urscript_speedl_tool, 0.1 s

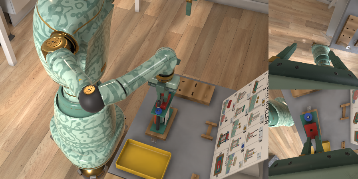R 92 1098 912, -1 100 -1, 93 1 -38, 15. L 248 1011 1390, 0 100 0, -37 0 -93, 110. Base. Camera 1280, -1 75 66, 100 2 0

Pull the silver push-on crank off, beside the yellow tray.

speedl(in_tool([-0.052, 0.076, -0.034, 0.00, 0.12, 0.08]), a=5) # right
rq_move(255) # right
speedl(in_tool([0.000, 0.000, 0.000, 0.00, 0.00, 0.00]), a=5) # left
rq_move(0) # left
set_base([0.000, 0.000, 0.00])
